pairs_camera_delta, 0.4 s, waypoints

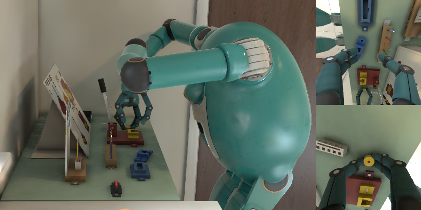R -125 88 2034, -4 97 23, 94 -4 35, 20, tips 0 -19 146, 12 17 147, -12 18 146. L -82 46 1647, -5 97 23, -99 -2 -13, 47, tips 0 33 145, 12 -32 147, -12 -32 147. Base. Camera 566, 5 -97 -22

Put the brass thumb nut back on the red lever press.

R: position x=+1 y=-14 z=-4 grip=-17 thumb thumb_x=+0 thumb_y=+8 thumb_z=-3 index index_x=+0 index_y=-4 index_z=-2 middle middle_x=+0 middle_y=-7 middle_z=-2 | L: position x=+0 y=+0 z=+1 rotation rx=-0.2 ry=+0.1 rz=-0.2 grip=+1 thumb thumb_x=+0 thumb_y=-1 thumb_z=+0 index index_x=+0 index_y=+0 index_z=+0 middle middle_x=+0 middle_y=+0 middle_z=+0 | base forward=+0 left=+0 turn_left=+0.0
